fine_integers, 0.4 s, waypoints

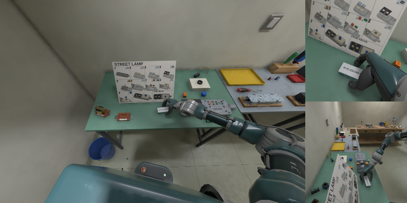R 506 0 882, -13 40 -91, 95 32 1, 59, tips 15 10 124, 24 84 126, 6 84 125, -10 40 66, -21 39 59. Base. Camera 124 11 1511, 56 12 -82, 20 -98 0
50581,-20,88156,-16086,-22577,-3667,5884,1500,1007,12436,2386,8417,12558,644,8366,12516,-991,4022,6612,-2108,3879,5927,0,0,0

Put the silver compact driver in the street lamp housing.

50438,224,87646,-16094,-22576,-3671,5328,1500,1407,12436,2386,8117,12558,644,7966,12516,-1020,4023,6668,-2079,3880,5934,0,-7,-2
